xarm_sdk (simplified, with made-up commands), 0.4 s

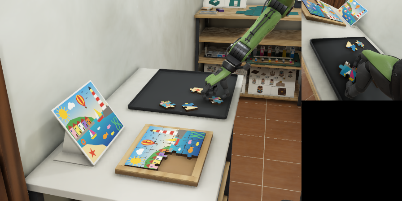R 256 -375 7, -1 1 -100, 94 -33 -1, 34, tips 15 13 110, 15 80 111, 7 43 74, -10 40 66. Base. Camera 1143 715 623, -43 -81 -40, -88 48 -3
arm.set_servo_cartesian([255.8, -374.6, 7.0, -179.3, -0.1, 70.9])
arm.set_gripper_position(298)
arm.move_thumb(15.0, 13.2, 109.8)
arm.move_index(15.1, 80.4, 110.8)
arm.move_middle(6.6, 43.2, 74.0)
arm.move_ring(-10.4, 39.8, 66.2)
base.move(0.0, 0.0, 0.0)

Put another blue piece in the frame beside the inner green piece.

arm.set_gripper_position(233)
arm.move_thumb(16.0, 18.2, 106.8)
arm.move_index(16.1, 75.4, 107.7)
arm.move_middle(6.6, 43.1, 74.0)
arm.move_ring(-10.4, 40.2, 65.8)
